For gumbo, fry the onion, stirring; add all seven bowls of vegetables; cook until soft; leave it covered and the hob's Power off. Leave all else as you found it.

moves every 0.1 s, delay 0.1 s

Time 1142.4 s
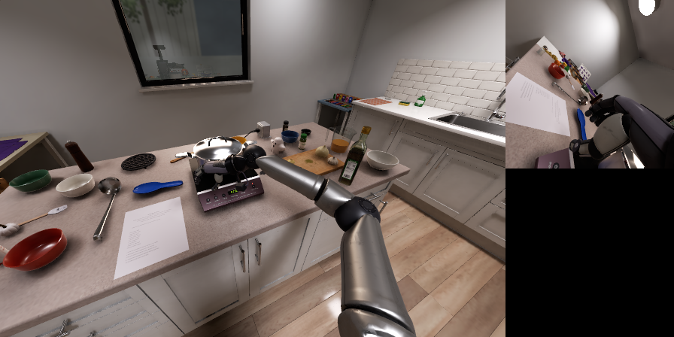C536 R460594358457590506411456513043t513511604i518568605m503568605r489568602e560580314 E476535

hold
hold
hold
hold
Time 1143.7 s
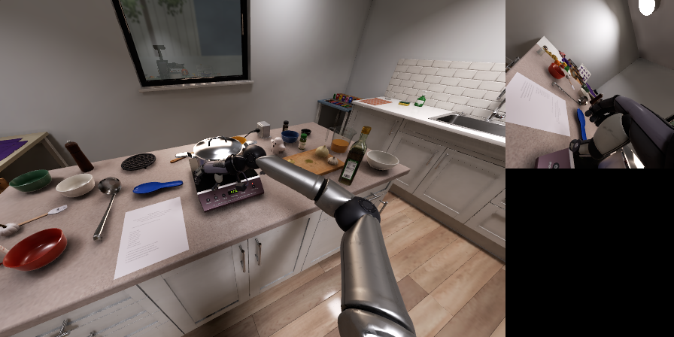C536 R460594358457590506411457513043t513511604i518568605m503568605r489568602e560580314 E476535

hold
hold
hold
hold
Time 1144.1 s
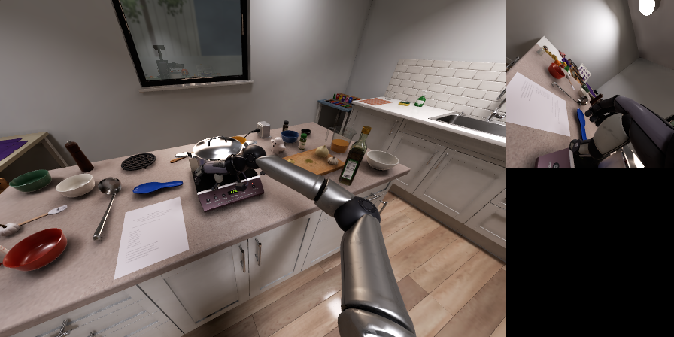C536 R460594358457590506411457513043t513511604i518568605m503568605r489568602e560580314 E476535

hold
hold
hold
hold
hold
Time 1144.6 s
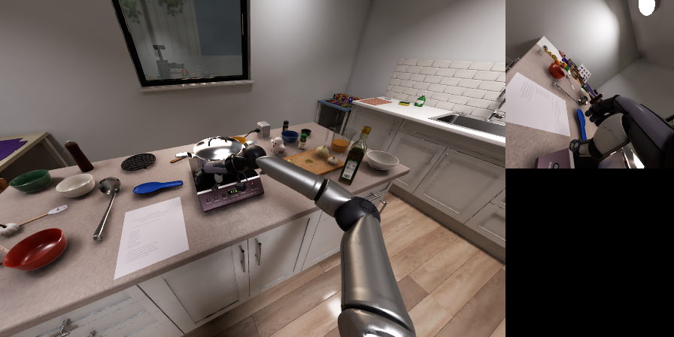C536 R460594358457590506411456513043t513511604i518568605m503568605r489568602e560580314 E476535

hold
hold
hold
hold
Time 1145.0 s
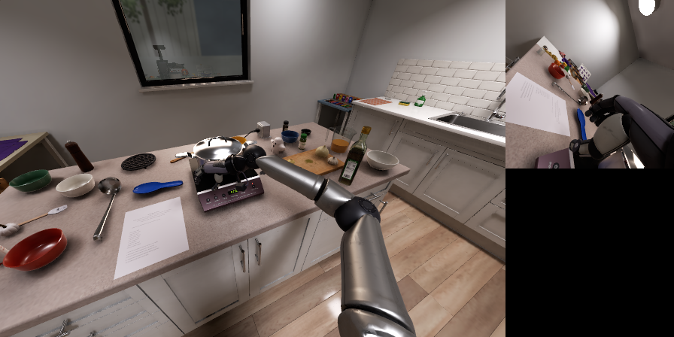C536 R460594358457590506411457513043t513511604i518568605m503568605r489568602e560580314 E476535

hold
hold
hold
hold
